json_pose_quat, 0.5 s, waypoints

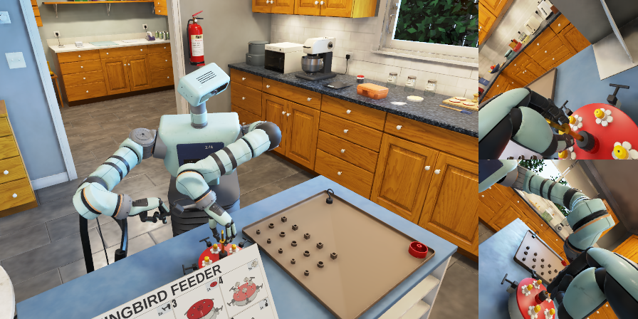R 574 -102 179, -12 41 -90, -23 88 43, 0, tips 18 37 67, 15 40 105, 5 37 63. L 597 63 116, 4 3 -100, -49 -87 -4, 11, tips 12 -26 104, 20 -50 105, 5 -49 105. Base. Camera 1341 47 752, -89 8 -45, 9 100 -1
{"right": {"position": [0.574, -0.102, 0.179], "rotation": [0.033, 0.126, -0.968, -0.215], "gripper": 0.000, "thumb": [0.018, 0.037, 0.067], "index": [0.015, 0.040, 0.105], "middle": [0.005, 0.037, 0.063]}, "left": {"position": [0.597, 0.063, 0.116], "rotation": [0.018, -0.967, 0.254, -0.015], "gripper": 0.011, "thumb": [0.012, -0.026, 0.104], "index": [0.020, -0.050, 0.105], "middle": [0.005, -0.049, 0.105]}, "base": [0.000, 0.000, 0.000]}

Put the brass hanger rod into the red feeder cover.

{"right": {"position": [0.597, -0.028, 0.106], "rotation": [0.038, 0.167, -0.962, -0.213]}, "left": {"position": [0.597, 0.064, 0.113], "rotation": [0.018, -0.967, 0.254, -0.014], "gripper": 0.000, "thumb": [0.014, -0.038, 0.102], "index": [0.019, -0.044, 0.103], "middle": [0.005, -0.045, 0.103]}}
